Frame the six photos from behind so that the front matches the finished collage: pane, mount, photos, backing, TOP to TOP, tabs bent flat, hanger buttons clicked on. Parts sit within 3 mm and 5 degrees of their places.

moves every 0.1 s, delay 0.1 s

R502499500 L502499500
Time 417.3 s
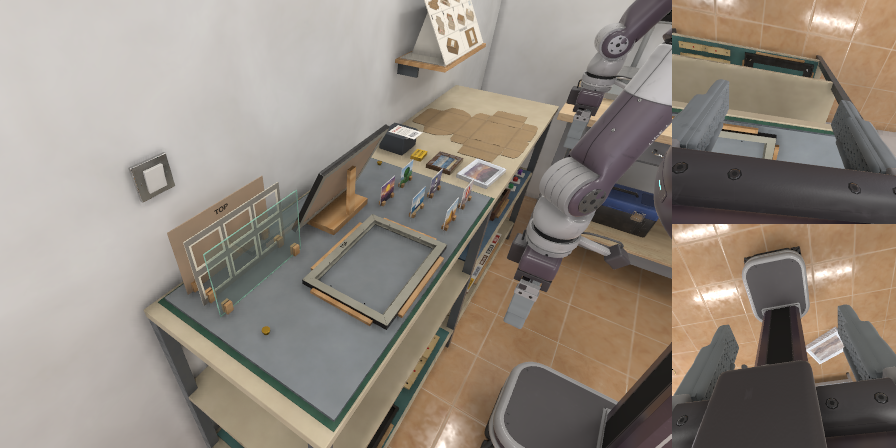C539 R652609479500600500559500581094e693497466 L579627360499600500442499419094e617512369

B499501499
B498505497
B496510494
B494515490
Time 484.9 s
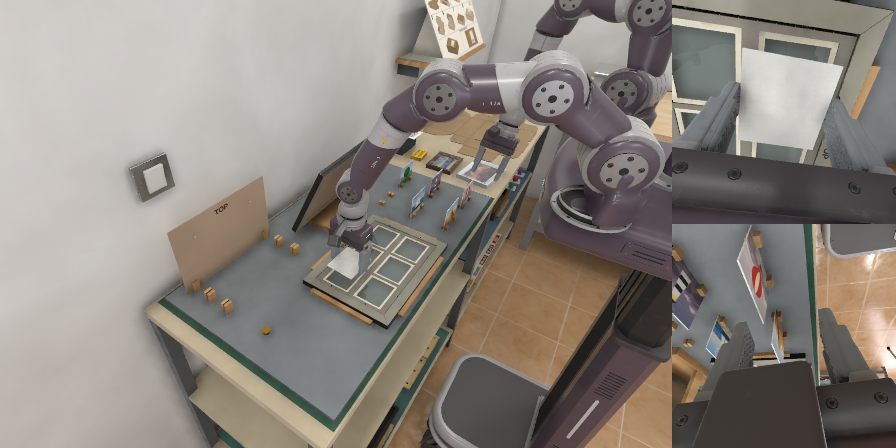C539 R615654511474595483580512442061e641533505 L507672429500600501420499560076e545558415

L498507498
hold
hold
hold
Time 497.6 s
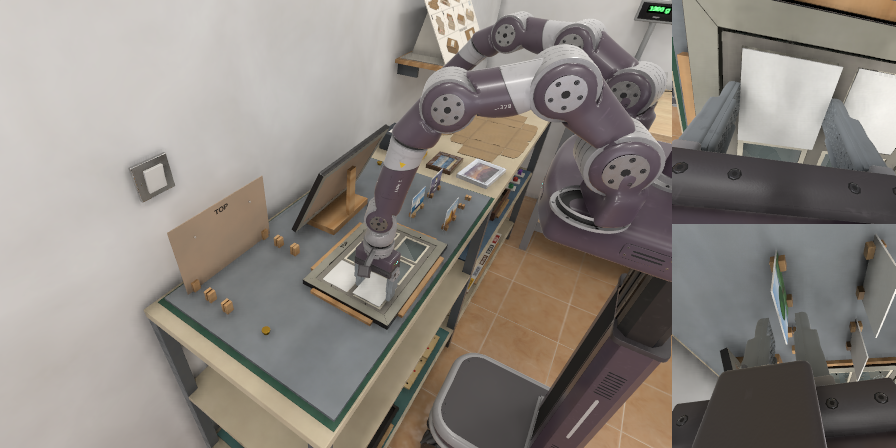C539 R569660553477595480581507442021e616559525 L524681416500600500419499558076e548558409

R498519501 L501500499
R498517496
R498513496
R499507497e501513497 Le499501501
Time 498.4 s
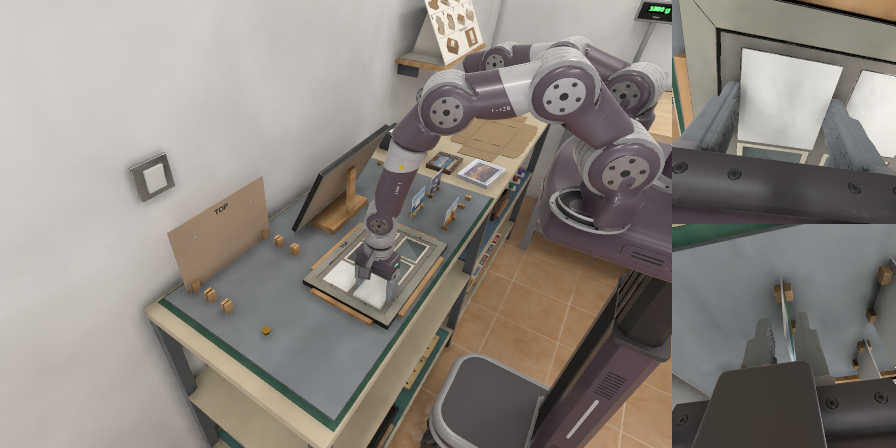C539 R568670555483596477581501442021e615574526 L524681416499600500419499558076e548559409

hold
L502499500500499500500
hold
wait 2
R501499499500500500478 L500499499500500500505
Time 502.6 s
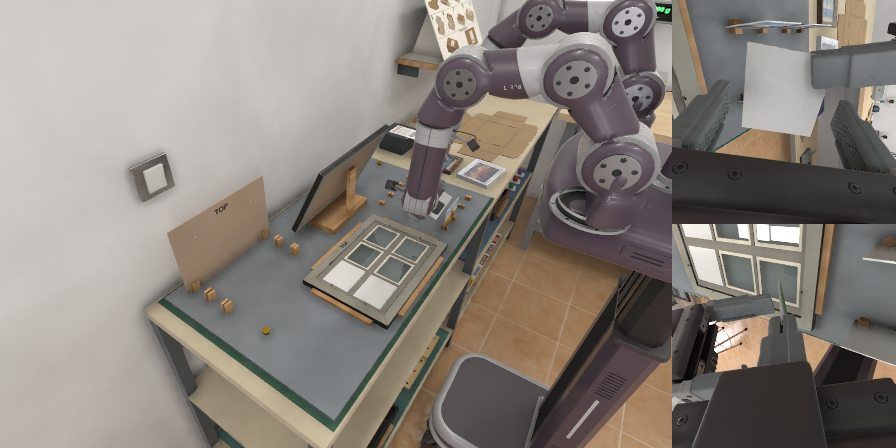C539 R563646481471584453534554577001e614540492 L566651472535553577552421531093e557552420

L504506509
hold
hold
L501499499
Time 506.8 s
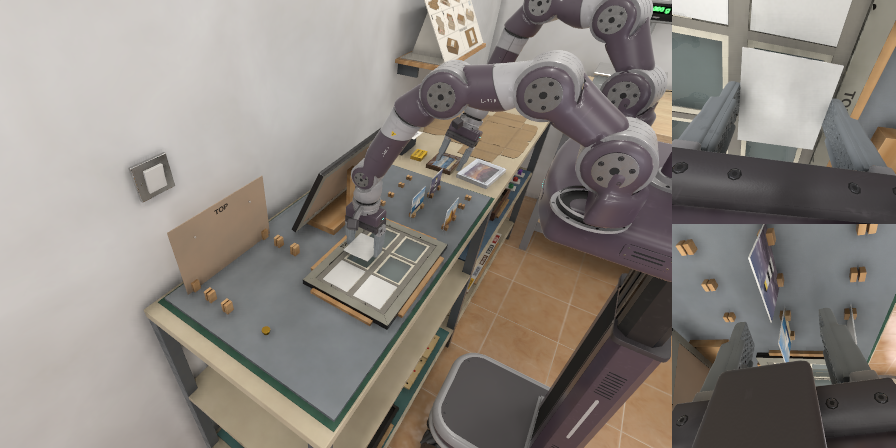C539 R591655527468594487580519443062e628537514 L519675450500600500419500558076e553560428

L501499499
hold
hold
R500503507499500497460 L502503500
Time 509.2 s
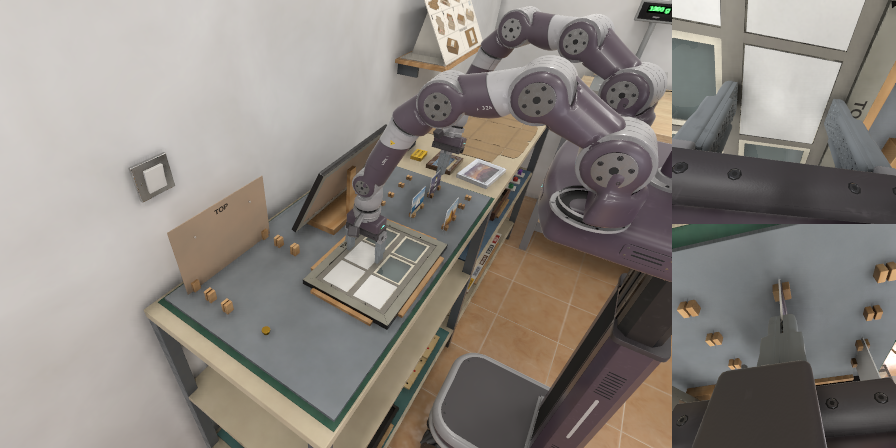C539 R590669538483596477581500441001e620553525 L520680450499600500419499559081e552565429

R500478500 L501483499
R500483499 L501487499
R501492499
hold
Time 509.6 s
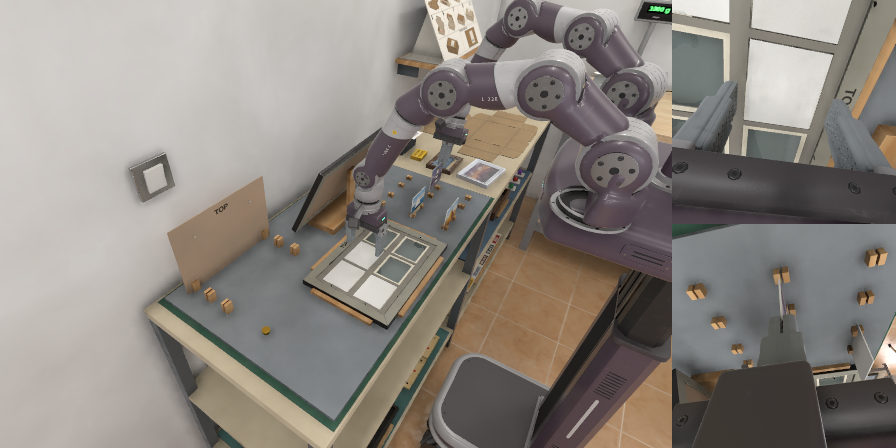C539 R590661538483596477581501441001e622547524 L520674450499600501419499559081e553559428

R500499499
hold
R502495497 L502496499500500501512
R504489494500498501500 L503491500501501501500
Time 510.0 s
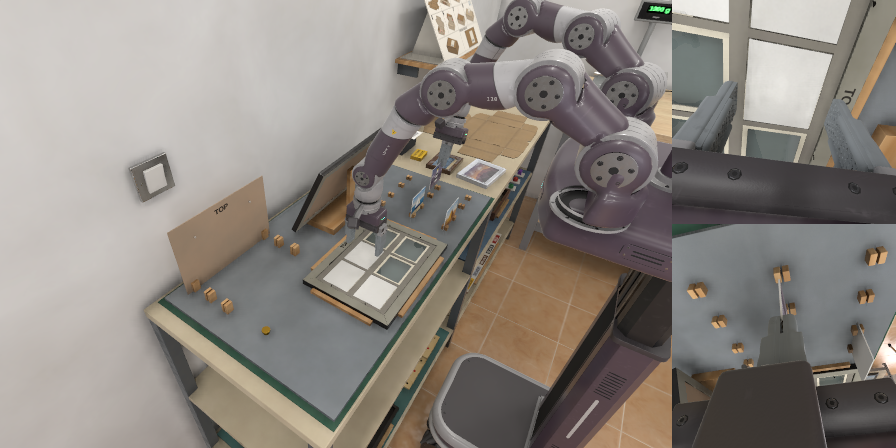C539 R590661538483596477581500441001e622546524 L520674450499600500419499559081e553559428

R503484486501494503500 L504487500502503502500
R501481477501488505500 L506486501502507504500
R496481469502482508500 L508485502504511508500
R491483462503476511500 L511483503506515511500
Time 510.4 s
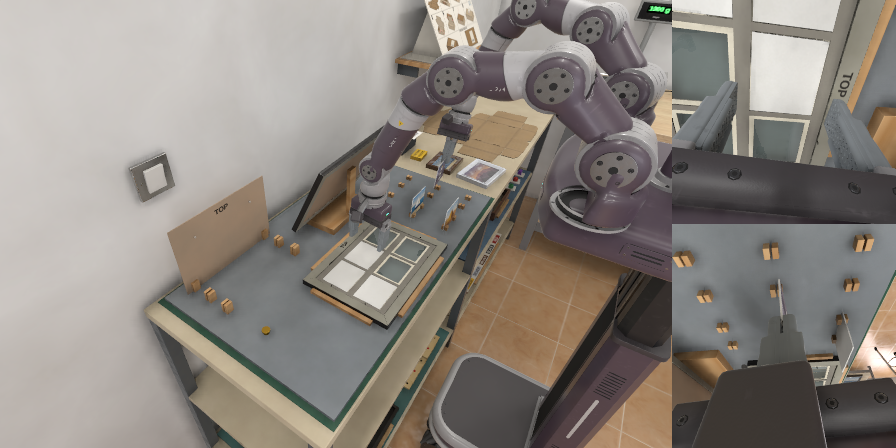C539 R590654531480595476588506452001e623540520 L522669451494600503424493565081e555554428

R487485456504470513500 L517480505507519515500
R483487452504466515500 L524478508508524518500e521472501
R481490450504464516500 L529478509507526517500e518475502
R479492451504463516500e496499486 L533480510506527513500e518480500
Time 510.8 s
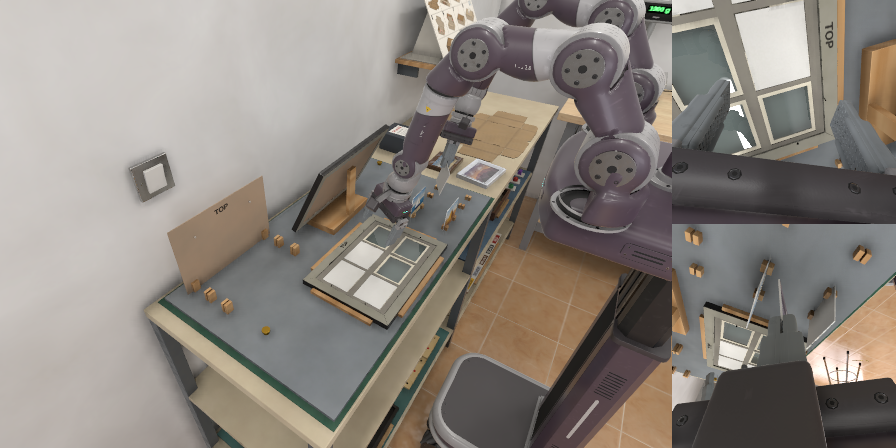C539 R582648510472592471595530504001e621533507 L532659454473594522457468584093e565540427

R478494453504463516500e493504475 L535482512507529508500e509492499
R476495455504463516500 L537484515509532503500
R477497459504465516500 L538486516513535502500
R478497464504467515500 L537488517518537502500
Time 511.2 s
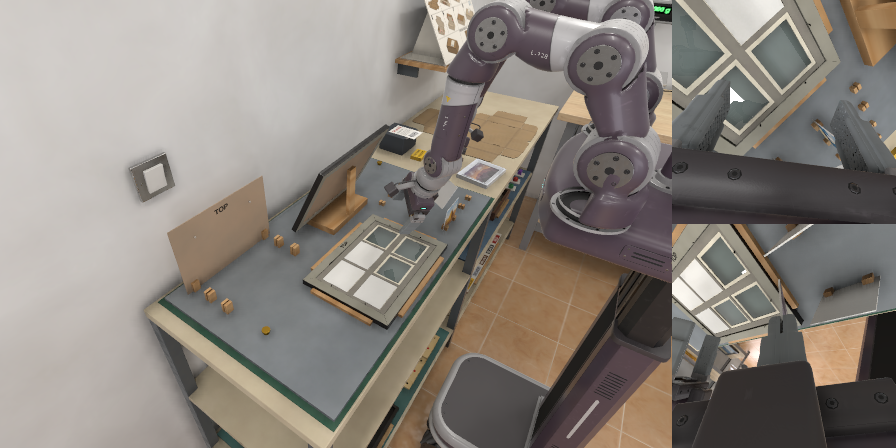C539 R573646493470588463575546548001e618534499 L545653459478588542497456590093e569535426

R481498471503471513500 L534490517522536501500
R484499480502477511500 L529493515522535499500
R487500488501484508500 L523495513521531499500
R492500494501489505500 L518498511518527498500
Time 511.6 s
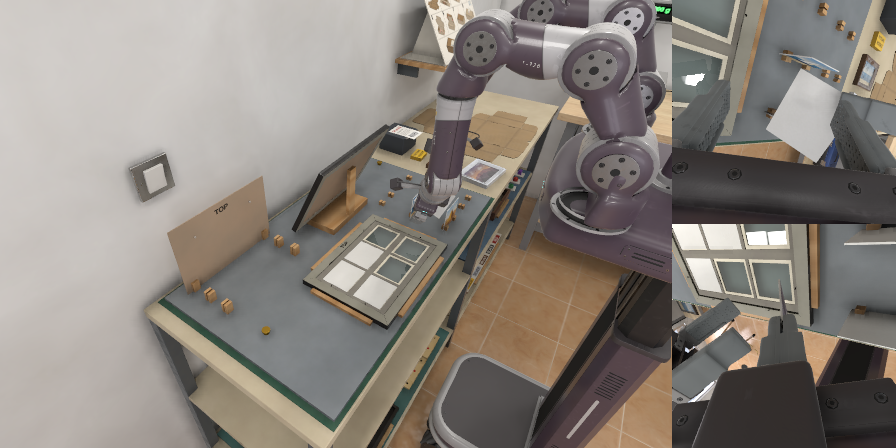C539 R565646482471584455541554574001e614538493 L559649466507570571539433563093e562538422

R497499498500494503500 L514499509514522498500
R500499499 L510501506510516498500
R501499499500500501500 L507504507507510498500
L507507511504506499500
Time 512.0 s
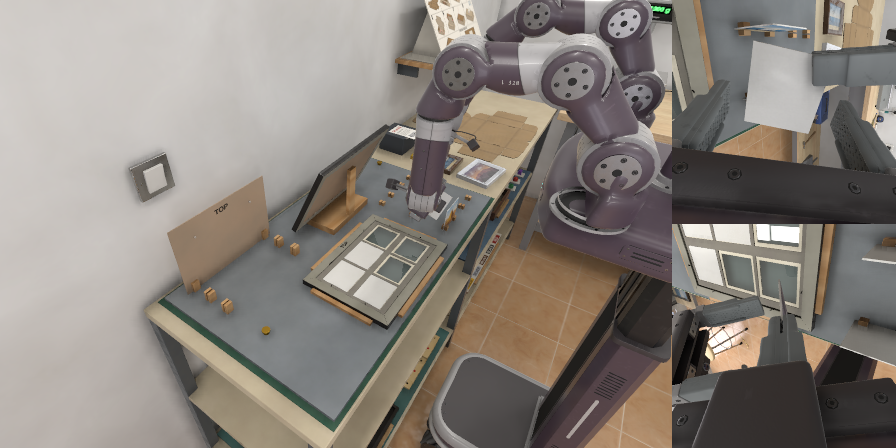C539 R563646481471584453534555577001e613539492 L565649470531556577552422535093e555547420

L507508513502503500500
L506508512
L505506508
hold
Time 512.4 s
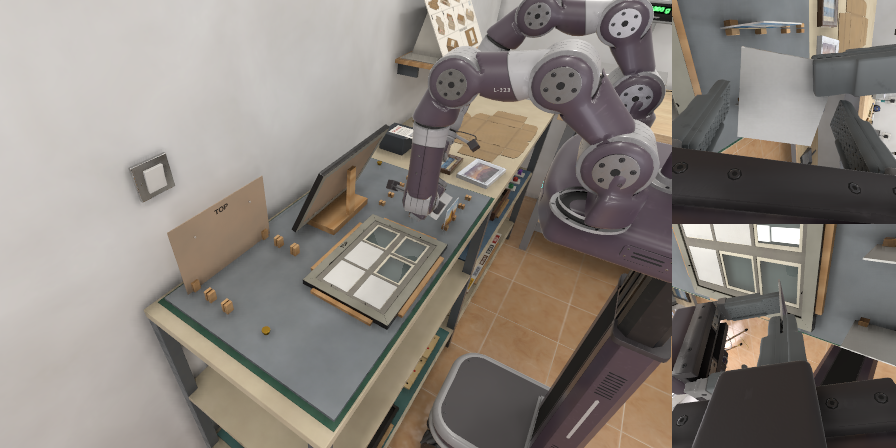C539 R563646481471584453533555577001e613539492 L567653475535553577553421531093e555553424

L501500500
hold
hold
L501499500500500500481
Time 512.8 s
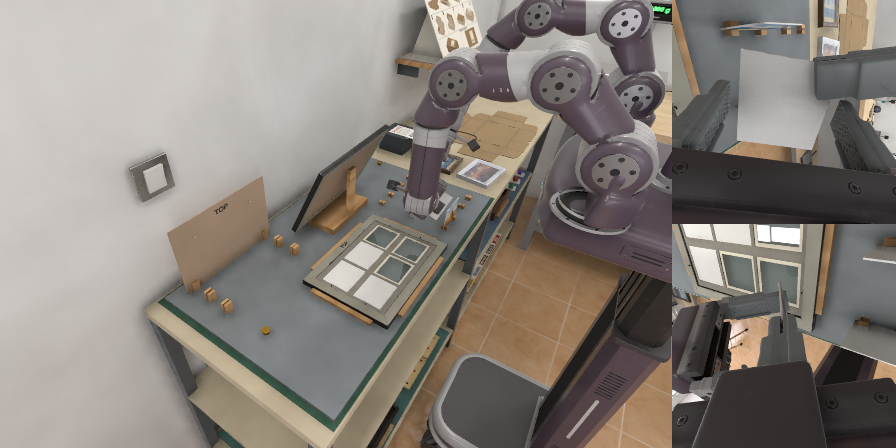C539 R563646481471584453533555577001e613539492 L567653475534553577553421531093e555554425

hold
hold
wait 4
R501500500500500500540
R501500500500500500540
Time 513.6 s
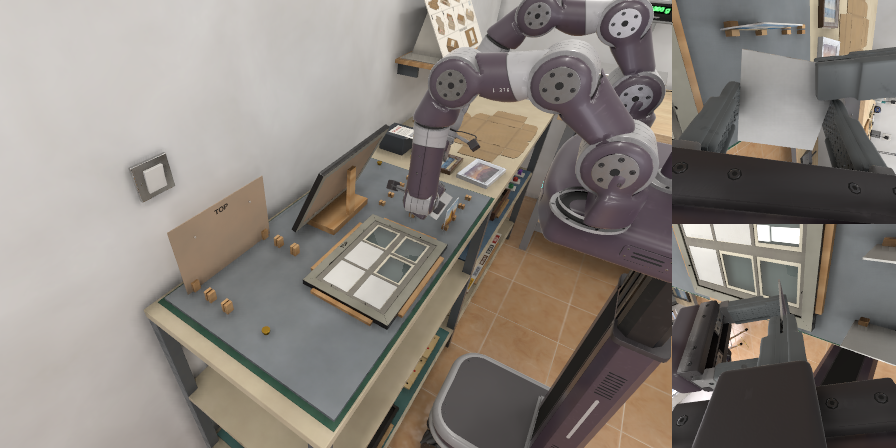C539 R563646481471584453533555577001e613539492 L567653476534554577553421531076e555554425

R501500500500500500540
R501499499500500500523
hold
hold
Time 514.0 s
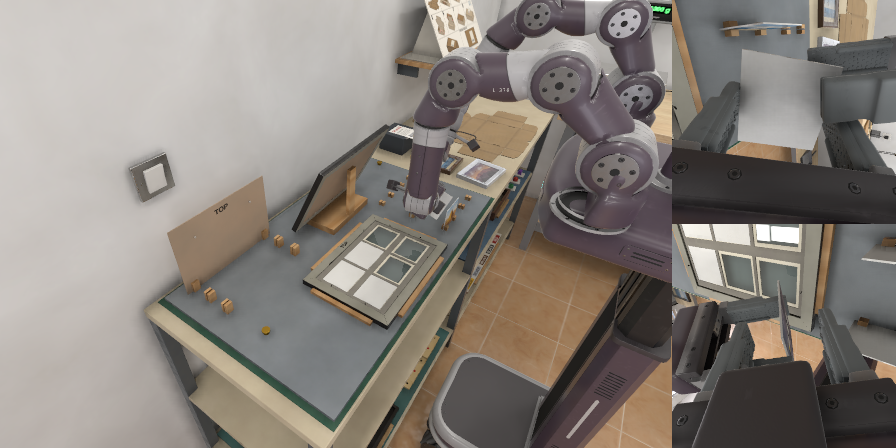C539 R563646481471584453534555577062e613539492 L567653476534553577553421531076e555554425

R501498501
R503493504
R506487508500501500500 L501499499500499500500
R508485512499506498500 L500499499499497501500
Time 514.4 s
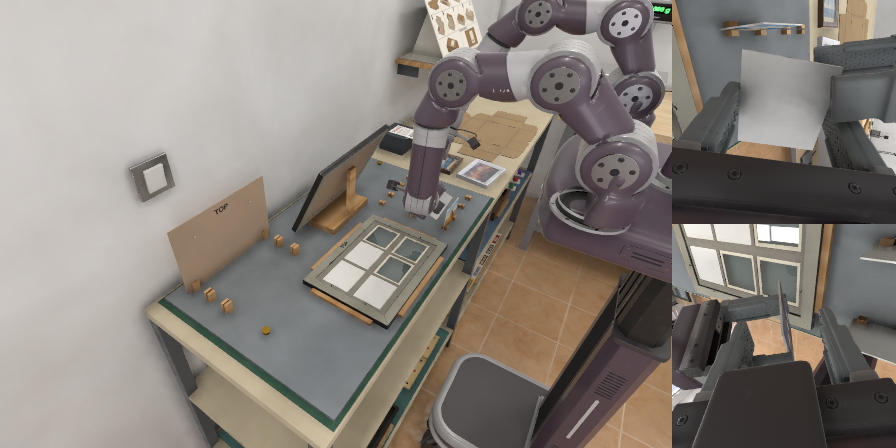C539 R564644482471584453534555577062e614538493 L567653476534553577553421531076e555554425

R509486514498511497500 L499499497497494501500
R508491515498517495500 L496498494493490501500
R507497515497523492500 L493498492490484502500
R506502514495529490500 L489500488486478502500
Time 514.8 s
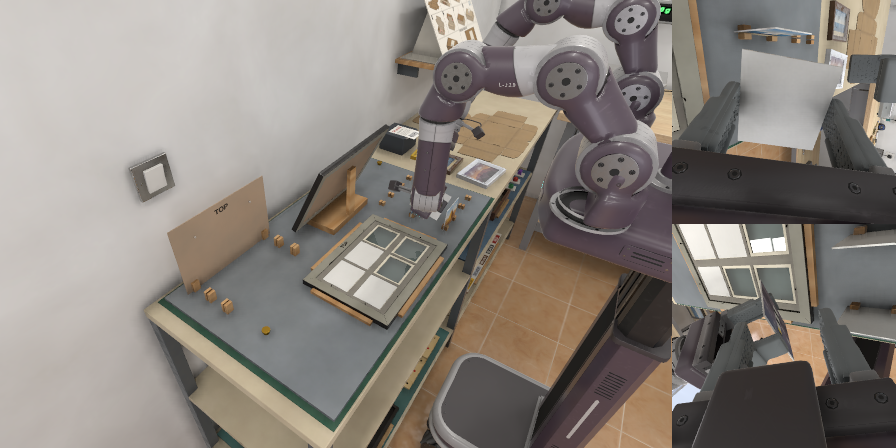C539 R567640488467584457552554566062e618533495 L566653474524559577549424543076e557551425

R506507514494534489500 L486501482482473501500
R506510514495537488500 L482504476478468499500
R506512513495538488500 L479506471476464498500
R505514511494539488500 L477508467477462498500
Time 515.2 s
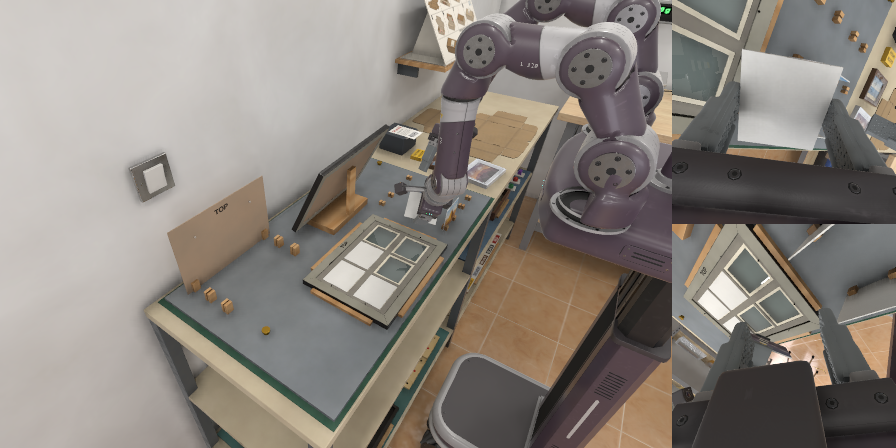C539 R569643495462587468585546525062e619532496 L558654466494579561522442578076e565541426

R504515509494538488500 L475510464481461497500
R504515508495536488500 L476513465486463496500
R503514506496533489500 L477514468491466495500
R503512504497527491500 L479517469492469490500
